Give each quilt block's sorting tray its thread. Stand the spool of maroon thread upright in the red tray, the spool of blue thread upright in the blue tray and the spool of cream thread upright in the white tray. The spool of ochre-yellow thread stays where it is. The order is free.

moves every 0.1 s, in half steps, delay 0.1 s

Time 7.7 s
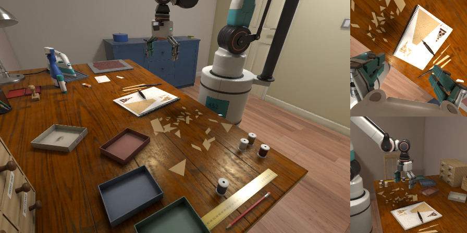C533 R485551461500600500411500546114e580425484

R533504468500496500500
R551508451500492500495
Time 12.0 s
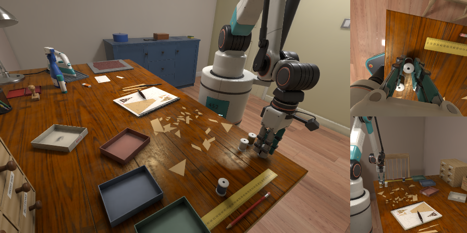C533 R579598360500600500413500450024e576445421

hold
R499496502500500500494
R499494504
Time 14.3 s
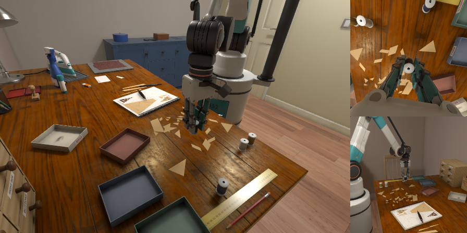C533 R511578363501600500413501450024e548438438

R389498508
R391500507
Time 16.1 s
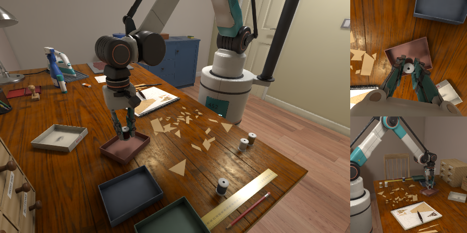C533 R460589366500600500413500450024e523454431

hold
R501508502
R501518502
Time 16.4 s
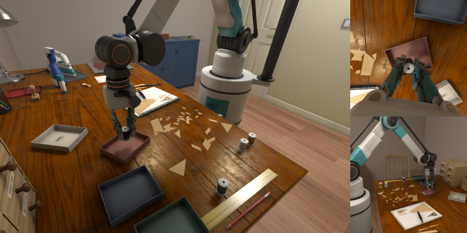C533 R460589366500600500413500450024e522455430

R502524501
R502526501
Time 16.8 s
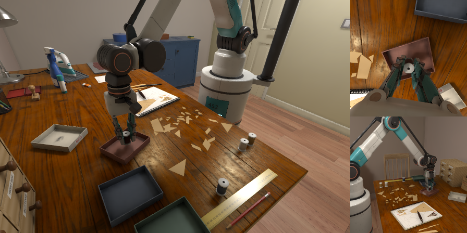C533 R460595366500600500413500450024e520458428

R501506502
R502502501500500500528
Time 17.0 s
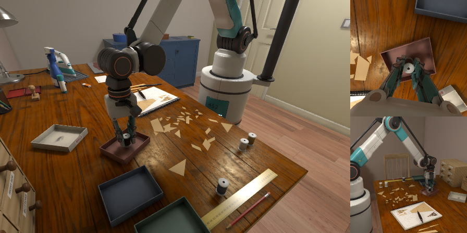C533 R460597366500600500413500450024e520458428

hold
hold
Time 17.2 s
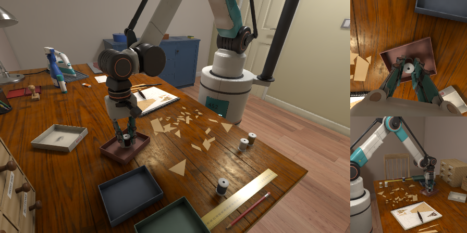C533 R460597366500600500413500450024e520459427

hold
hold
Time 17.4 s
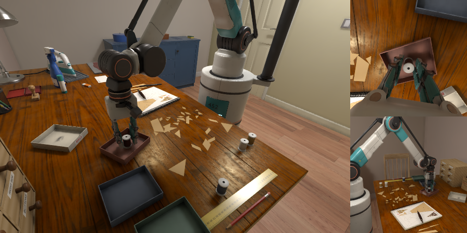C533 R460597366500600500413500450053e520459427

hold
hold
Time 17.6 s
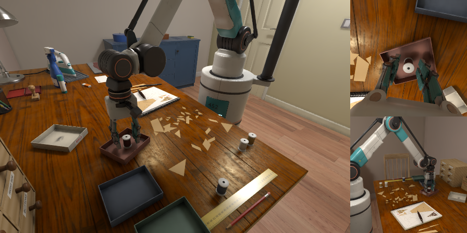C533 R460597366500600500413500450052e520459427

hold
R501482502
R502462501
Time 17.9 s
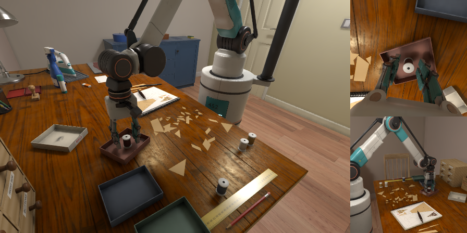C533 R460596366500600500413500450052e520458428

R511440497
R524426489
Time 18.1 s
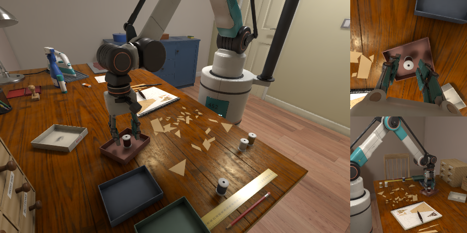C533 R461590365500600500413500450052e523454430

R552434472
R577452459
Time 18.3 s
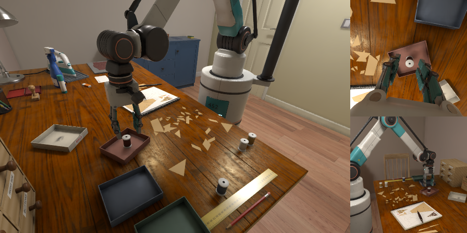C533 R466582363500600500413500450052e528450432

R590470450
R595486449
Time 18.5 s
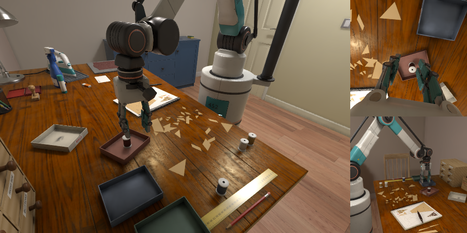C533 R476579357500600501413500450052e533448431

R595494449
R593496449498500499500
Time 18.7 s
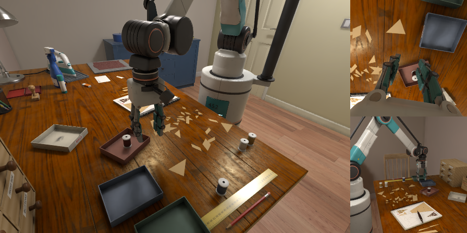C533 R486578351500600501413500450052e538447429

R593498449
R594498451
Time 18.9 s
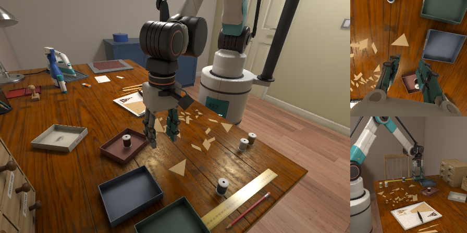C533 R497578345499600500413500450052e542447427

R595498449
R593500449
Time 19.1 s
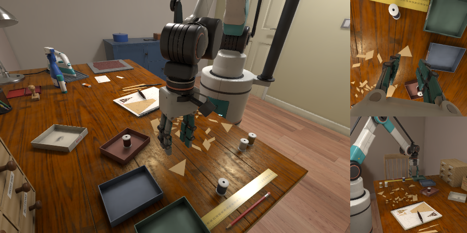C533 R507578339499600500413500450052e547447424

R593502449
R592506451
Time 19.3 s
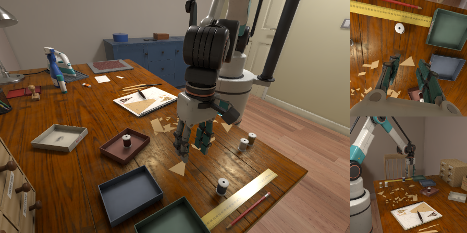C533 R518579333499600500413500450052e551448421

R585512455
R572516461
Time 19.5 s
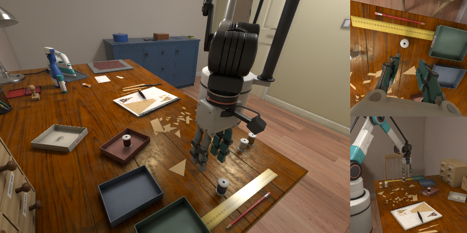C533 R528581327499600500413500450052e554449418

R547520475
R524520489
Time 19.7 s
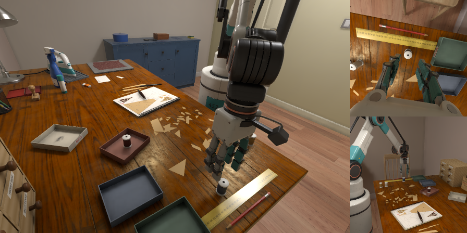C533 R534583324499600500413500450052e556451415

R507512496
hold
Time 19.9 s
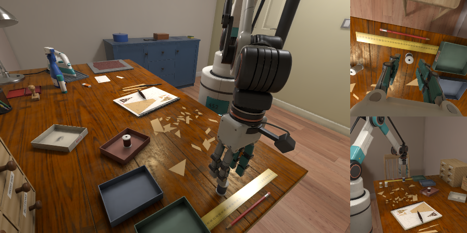C533 R535585323500600500413500450052e557453414

hold
R499496504
hold
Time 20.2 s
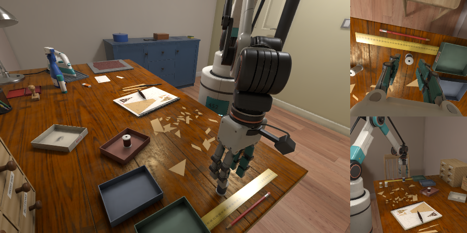C533 R535585323500600500413500450052e557453414

hold
R497496503
hold
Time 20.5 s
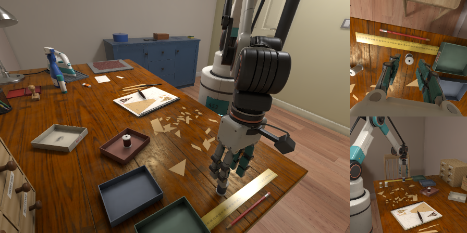C533 R535585323500600500413500450052e557452414

hold
hold
R497512503
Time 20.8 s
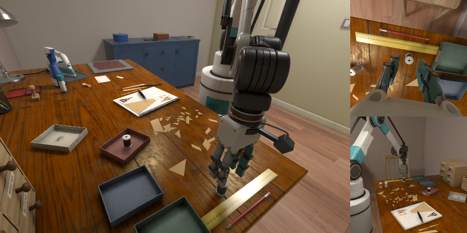C533 R535585323500600500413500450052e556452414

R494526505
R494538505
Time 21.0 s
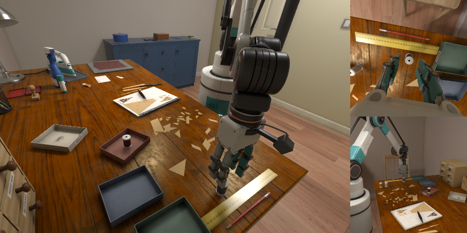C533 R534587324500600500413500450052e556454412

R497544503500500500495
R499536502
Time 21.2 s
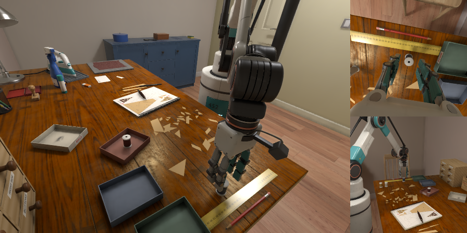C533 R534592324500600500413500450052e555457410

R499522502500500500489
R499510504
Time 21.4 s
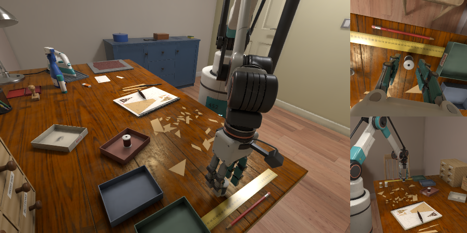C533 R534596324500600500413500450042e555459408

R499504504500500500479
hold
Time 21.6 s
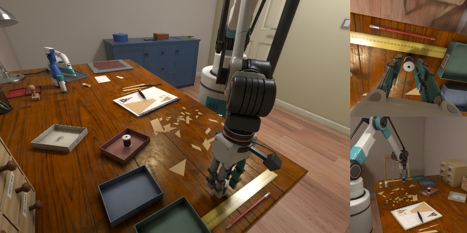C533 R534597324500600500413500450038e555459408

R500496500
hold
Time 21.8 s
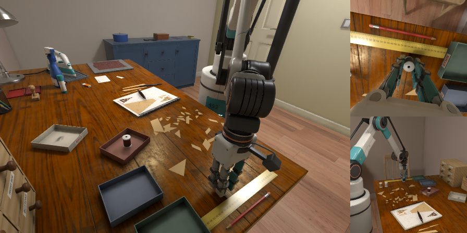C533 R534598324500600500413500450025e555459408

R499496502
R499496504500500500493
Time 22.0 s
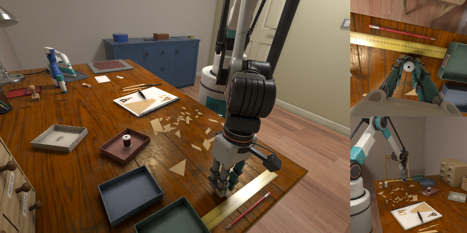C533 R534597324500600500413500450025e555459408

hold
R499494502500500500504
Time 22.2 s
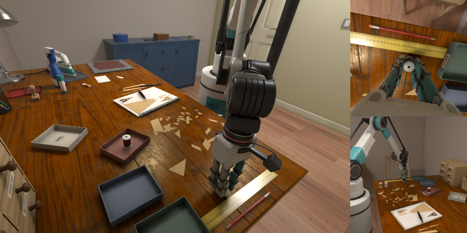C533 R534597324500600500413500450025e555459408

R499484502
R499470502
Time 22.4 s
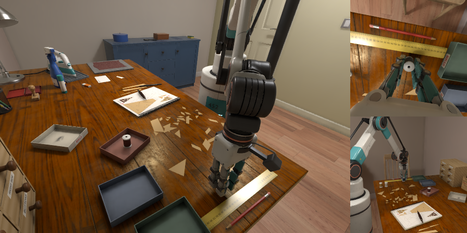C533 R534597324500600500413500450025e555458408

R493448502498502499500
R483432501498504499500
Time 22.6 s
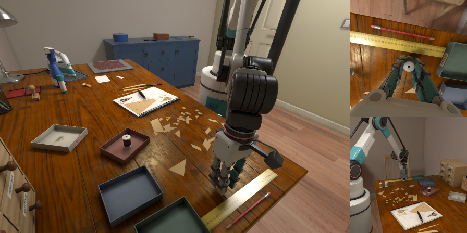C533 R534593324500600500413500450025e555455411

R458432500500514500500
R434442499500524500500
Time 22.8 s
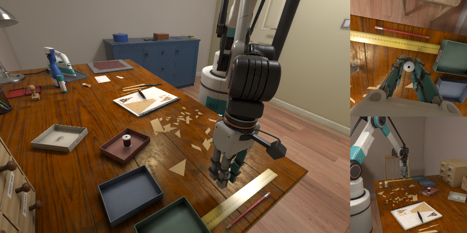C533 R531585324500600500412500453025e554452415

R415460497500526500500
R405478496500528500500
